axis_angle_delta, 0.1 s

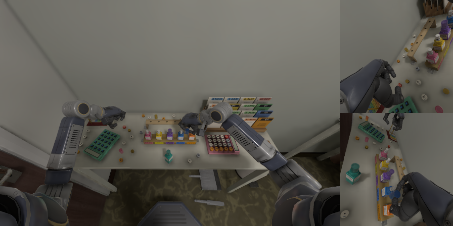R 481 -93 137, 0 -1 -100, 58 82 -1, 7, tips 18 31 107, 19 61 108, 7 44 64, -10 41 57, -22 41 51. L 521 278 153, 0 0 -100, -87 49 0, 14, tips 17 -26 106, 17 -68 108, 7 -43 74, -10 -40 65, -22 -39 59. Base. Head 0 48. Camera 112 0 693, 67 0 -74, 0 -100 0

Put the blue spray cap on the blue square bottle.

right position: 1.9 2.3 -0.3; rotation: 0.07 -0.04 -1.00 3.7; gripper: 0.0; thumb: 0.1 0.8 -0.4; index: 0.1 -1.0 -0.5; middle: 0.0 0.0 0.0; ring: 0.0 0.1 0.0; little: 0.0 0.0 0.0
left position: 0.0 0.0 0.0; gripper: 1.4; thumb: 0.0 0.0 0.0; index: 0.0 0.0 0.0; middle: 0.0 0.0 -0.1; ring: 0.0 0.0 0.0; little: 0.1 0.0 0.0
base: 0.0 0.0 0.0
head: -0.1 0.0
